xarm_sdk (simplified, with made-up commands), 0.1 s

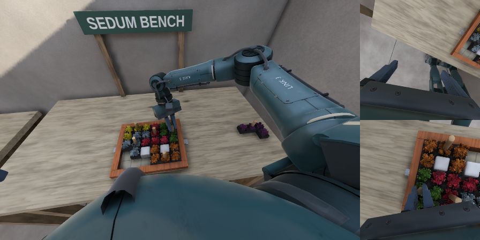R 443 -112 921, -36 -8 -93, -22 98 0, 14. L 310 361 1095, 0 0 -100, 0 -100 0, 110. Base. Head -20 48. Camera 104 -27 1357, 63 -23 -74, -34 -94 0
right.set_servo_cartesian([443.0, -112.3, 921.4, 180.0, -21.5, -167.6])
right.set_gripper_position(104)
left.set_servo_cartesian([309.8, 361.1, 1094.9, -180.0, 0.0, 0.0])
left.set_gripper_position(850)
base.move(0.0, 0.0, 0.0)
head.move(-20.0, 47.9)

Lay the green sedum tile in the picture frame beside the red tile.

right.set_servo_cartesian([442.9, -112.4, 919.1, 180.0, -21.4, -167.5])
right.set_gripper_position(0)
left.set_servo_cartesian([309.6, 361.2, 1094.9, -180.0, 0.0, 0.0])
